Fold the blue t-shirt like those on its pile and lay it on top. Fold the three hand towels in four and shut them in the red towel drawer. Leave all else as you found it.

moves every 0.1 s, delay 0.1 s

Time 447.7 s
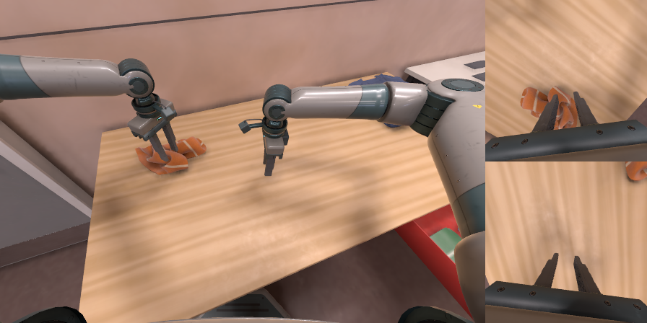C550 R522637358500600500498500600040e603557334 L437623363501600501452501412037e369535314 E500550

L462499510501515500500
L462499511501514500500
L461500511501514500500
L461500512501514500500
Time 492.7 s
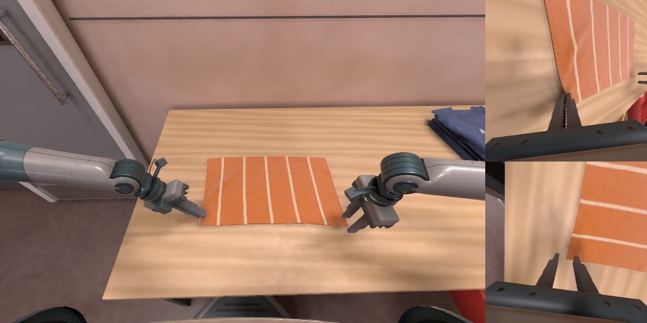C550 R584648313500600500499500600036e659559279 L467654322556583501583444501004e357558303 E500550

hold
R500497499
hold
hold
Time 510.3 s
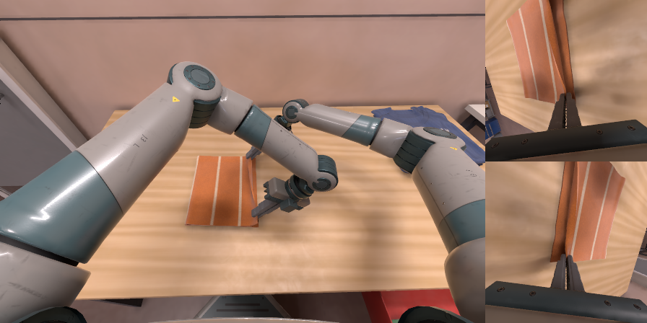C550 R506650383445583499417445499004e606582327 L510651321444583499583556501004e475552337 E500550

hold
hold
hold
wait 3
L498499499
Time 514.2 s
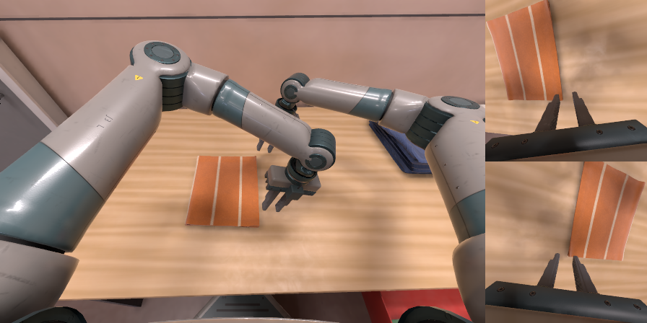C550 R521639383473596500404473499033e606565332 L522639321474597499597526502033e462544341 E500550

R501495491499511497500 L486495498500511497500
R501494488499514496500 L483494498499514496500e479493503
R502493484499518495500 L479493498499518496500e474490503
R501494481499520495500 L475493498499520495503
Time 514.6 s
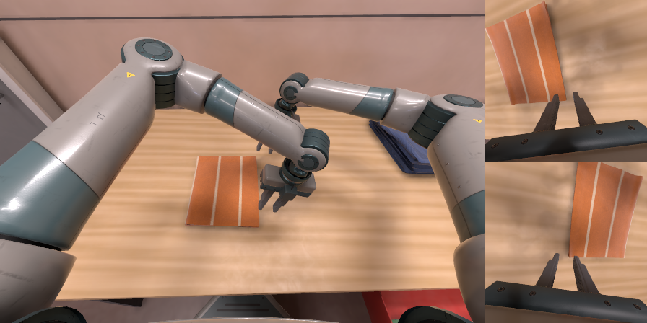C550 R521638381476597501403476508036e607564331 L519638321477597501597523492036e458543341 E500550

R501494479498522494500 L472494498499522495500
R501494478498522494504 L471494497498523494500
R500495476498523494500 L471495498498523495500
R500496474498523494503e495493503 L471496498498523495500
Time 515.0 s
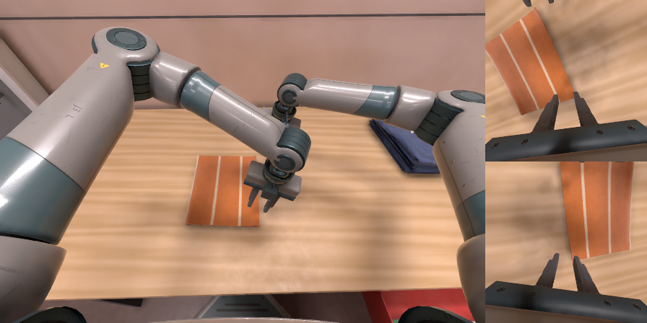C550 R522636375482598505407482531038e608561331 L511636321483598505594517469039e447539342 E500550

R500497473498523494500e495493503 L471498498498523495500
R500498472498523495500e497495502 L470499498499523496503
R498500470498523497500e498499501 L469500498499523497500
R497501467498523498500 L468500499499523498500
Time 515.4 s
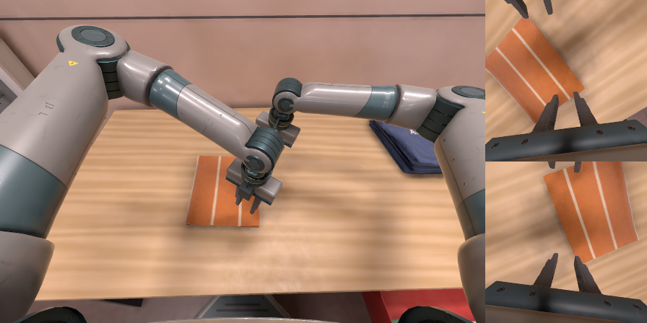C550 R522635367490599507417488554041e607560332 L502635321491599506583511446042e433539342 E500550

R495502465499524499500 L469501499499523499500
R494502463499524499500 L468502499499524500500
R493503461499524499500 L467504499499524500500
R492504460498524499500 L467504500499524500500
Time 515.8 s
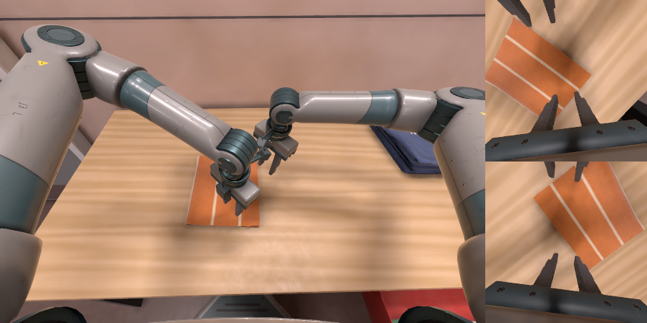C550 R521636357494600508434490574041e607561332 L492636321494600507567509426042e421538341 E500550

R491505459498524499500 L468505500499523499500
R490505460498523499500 L468505499499523500500
R490506461499523499500 L469506499499523500500
R489506462499522500500 L470506499500523500500
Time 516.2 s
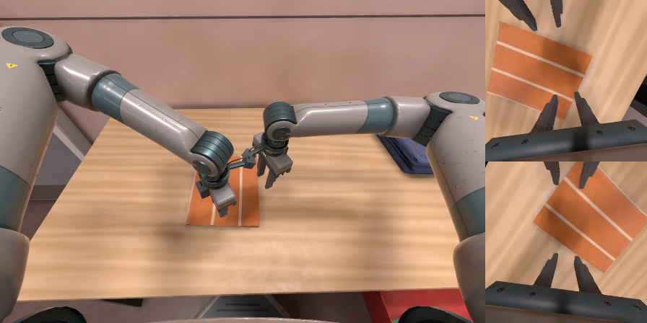C550 R518638344496600507455492589041e605564333 L481638321497600507545508411042e409538337 E500550

R488508463500521500500 L471508499501521500500e469498488
R487510464501519500500 L472510498502519500500e472502488
R485513465502517500500 L474513496502517500500e475504489
R484516466503516500500 L475515495502515501500
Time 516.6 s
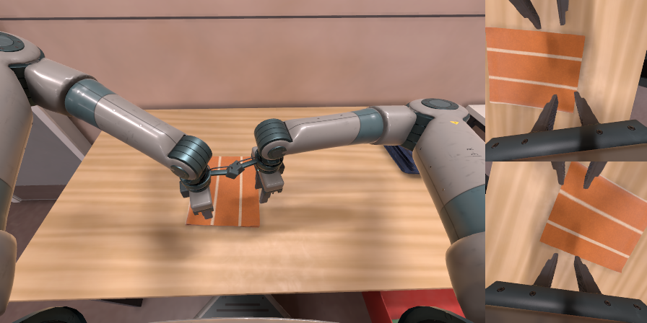C550 R515640333498600508478492597041e600569334 L472640321499600508522508403042e399538334 E500550

R484517469503514500500 L477516495502514501500
R485516472502513501500 L480516496503513501500
R487514477502511501500 L483514496502511500500
R489511482501509501500 L488511497502508500500
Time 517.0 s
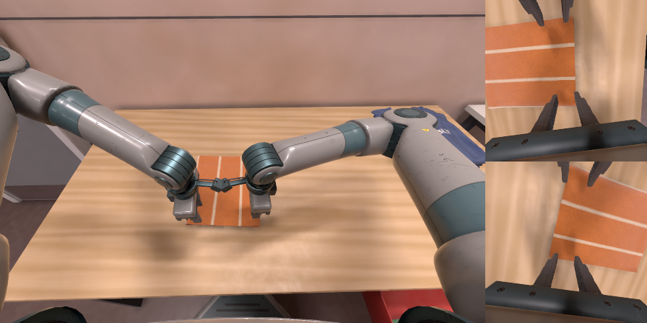C550 R510646323500599511494489599041e592576335 L465645320500599511506511401042e392540331 E500550

R494506489 L493506498501505500500
L497503498
hold
hold
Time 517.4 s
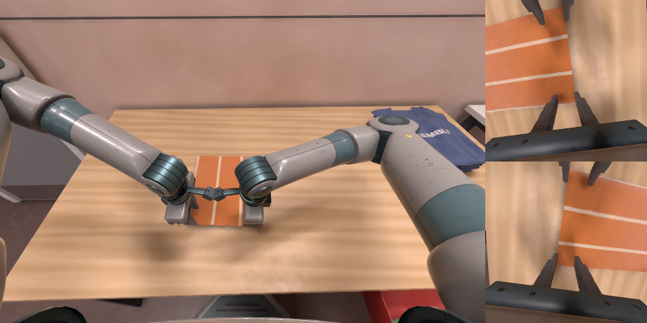C550 R507648318500599512502488599041e588580336 L461648319501599512498512401042e388542329 E500550

hold
R500499499 L500499499
hold
R500500499
R501500499 L501499500
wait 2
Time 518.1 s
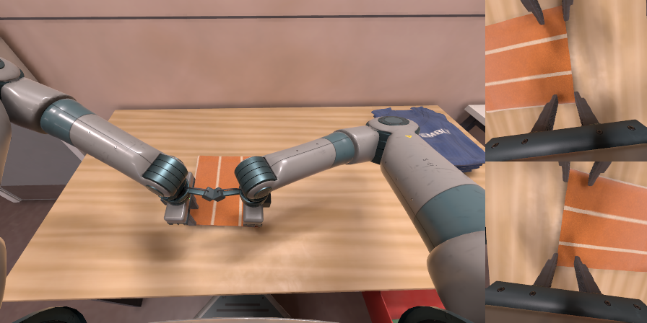C550 R507649318500599512502488599041e587580335 L461649319501599512498512401042e388542329 E500550

L501499499
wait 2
R501502499 L501502498
R501505498 L501505497
R501508498 L501508496
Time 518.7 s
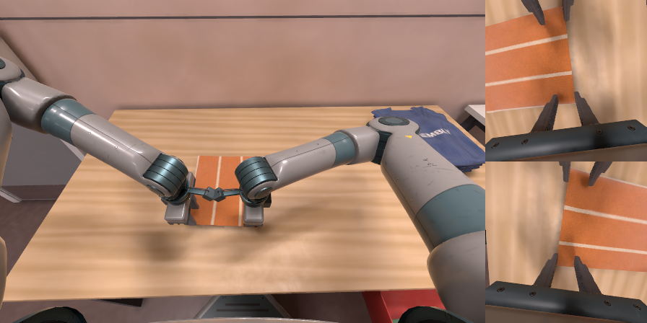C550 R507649318500599512502488599041e588581335 L461649319501599512498512401042e388543329 E500550

R501509497 L501509496
R501509497 L501510496
R501510497 L502510496
R501509498e498503498 L502510496
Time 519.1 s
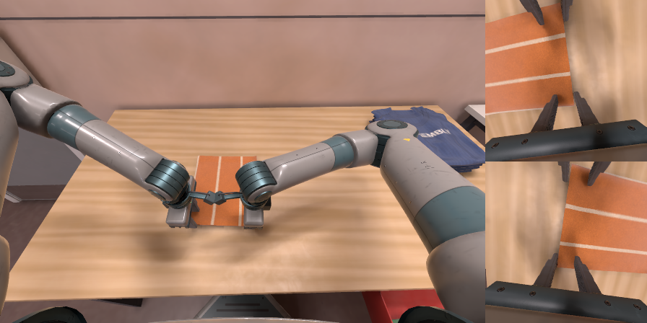C550 R508652318500599512502488599041e588582335 L462652318501599512498512401042e389545330 E500550

R501508498 L501508496
R501505499 L501505497
hold
hold
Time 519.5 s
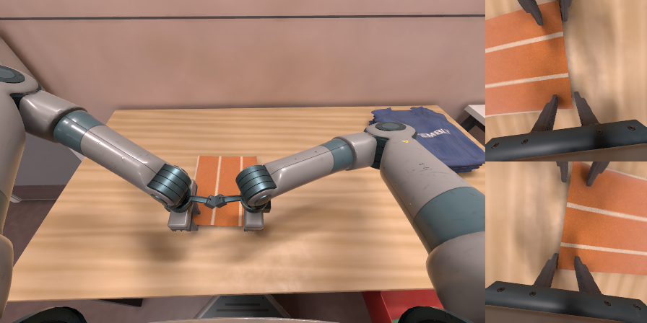C550 R508655317500599512502488599041e588584334 L462655317501599512498512401042e390549330 E500550

R500500499 L500500499
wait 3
R501501499 L501500499
L501501499
L501502500
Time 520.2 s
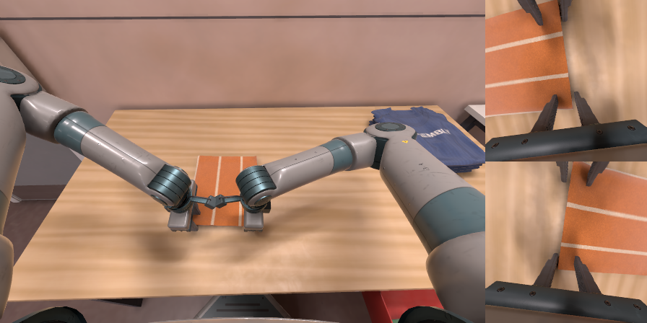C550 R508655317500599512502488599041e588584334 L462655317501599512498512401042e390549330 E500550

R500501499500500499500 L500503500
hold
R500501499 L500502499
hold
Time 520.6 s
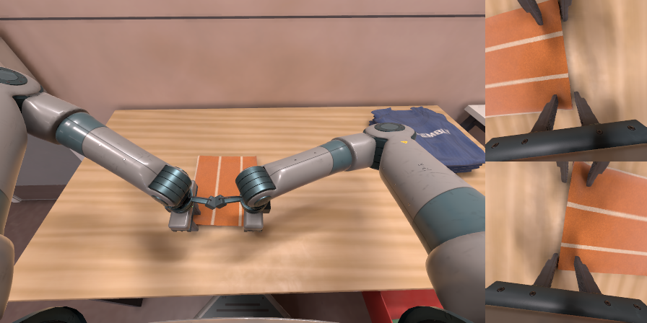C550 R508655317501599512502488599041e587584334 L462656318501599512498512401041e390550330 E500550

R501501500
hold
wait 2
R500501500501500500494 L500501500501500501494
R500501501 L500501501
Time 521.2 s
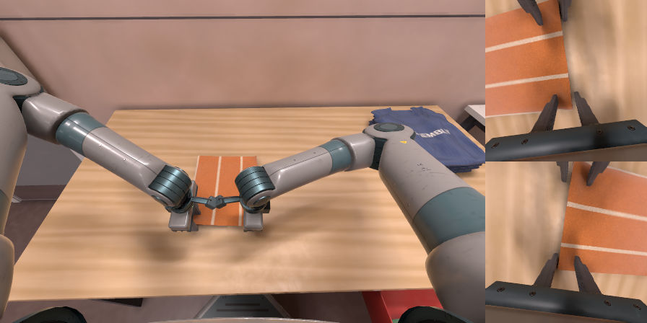C550 R508656318501599512502488599041e587584334 L462656318501599512498512401041e390550330 E500550

R500501502502500500493 L500502502502500500489
R501501503502500500500 L500501503502500500500
R501501503503500500495 L500501503503500500494
R501501504 L500501504503500500500
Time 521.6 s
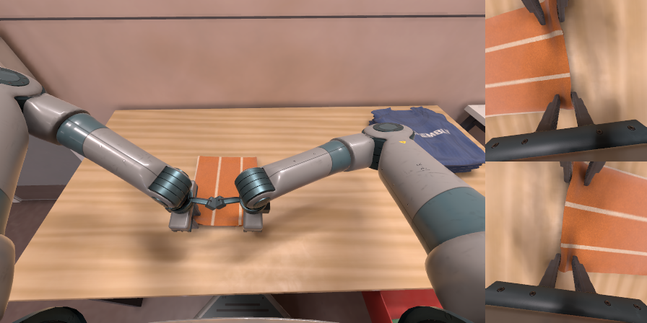C550 R508656319501599515502485599025e587584335 L462656319500599515498515401025e390550331 E500550

R501501503503500500495 L500501503503500500495
R501500504 L500501504
R501501503503500500494 L500501503502500500495
R501501504 L500501504503500500500
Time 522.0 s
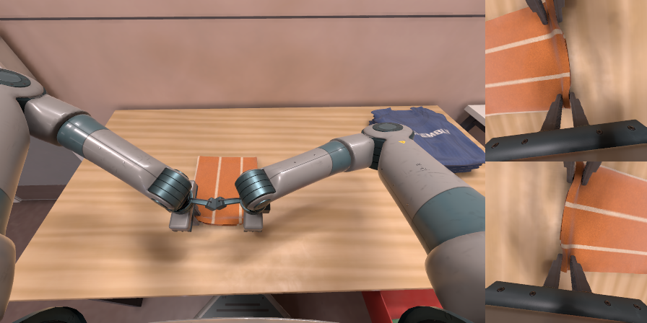C550 R508656320501598518502482598015e587584335 L462656320500598518498518402016e390551331 E500550

R501501504503500500495 L500501504503500500494
R500501504503500500500 L500501504503500500500
R500501503503500500494 L500501503503500500493
R500501502503500500500 L500501502503500500500
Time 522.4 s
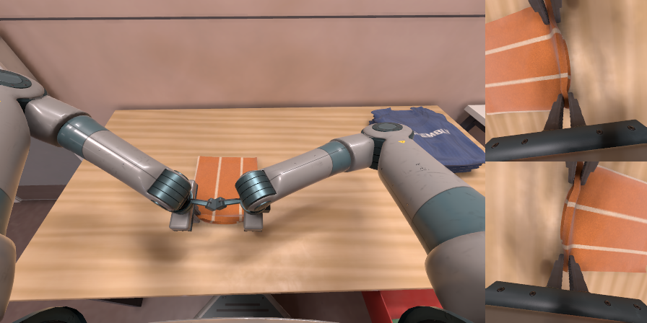C550 R508655321501598521502479598010e587584335 L462656321501598520498520402011e390551331 E500550

R501501501503500500495 L500501501503500500494
R501502501503500500495 L500502501503500500494
R501502501502500500495 L500502501502500500494
L500501500
